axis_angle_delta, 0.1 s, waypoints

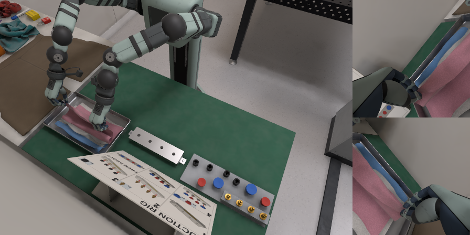R 671 -153 92, -2 1 -100, 100 2 -2, 0, tips 14 30 105, 18 43 104, 4 41 101, -10 40 98. L 671 59 94, 0 0 -100, -100 -1 0, 0, tips 14 -30 105, 17 -43 103, 4 -41 100, -9 -38 96. Base. Camera 869 518 802, -45 -27 -85, -51 86 -1

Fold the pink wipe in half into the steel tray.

right position: 1.5 0.1 1.0; rotation: 0.01 -0.98 0.20 0.1; gripper: 0.0; thumb: 0.1 0.4 -0.1; index: 0.0 -0.4 -0.2; middle: 0.0 -0.1 -0.1; ring: -0.1 0.0 -0.1
left position: 1.5 0.0 0.9; rotation: -0.36 -0.93 -0.03 0.6; gripper: 0.1; thumb: 0.1 -0.6 -0.2; index: 0.0 0.4 -0.2; middle: -0.1 0.2 0.0; ring: 0.0 0.0 0.0
base: 0.0 0.0 0.0
